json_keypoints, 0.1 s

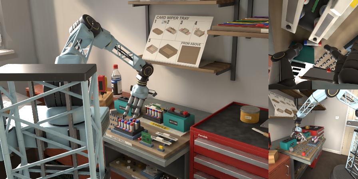R 837 -117 918, 4 21 -98, -98 21 0, 74, tips 0 -50 176, 30 125 157, 0 48 178, -30 122 159. Base. Camera -934 -416 1633, 94 16 -31, 16 -99 -4
{"arm": {"points": [832.1, -142.0, 1035.1, 883.2, -126.5, 917.8, 791.1, -107.0, 918.0], "thumb": [0.0, -49.7, 175.9], "index": [30.3, 124.6, 156.9], "middle": [0.0, 47.7, 178.1], "ring": [-30.3, 122.4, 159.1]}, "base": [0.0, 0.0, 0.000]}

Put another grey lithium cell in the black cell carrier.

{"arm": {"points": [832.6, -142.8, 1022.9, 882.9, -127.1, 905.6, 792.7, -108.0, 905.8], "thumb": [0.0, -47.7, 175.9], "index": [30.3, 124.4, 157.2], "middle": [0.0, 45.7, 178.1], "ring": [-30.3, 125.1, 156.5]}}
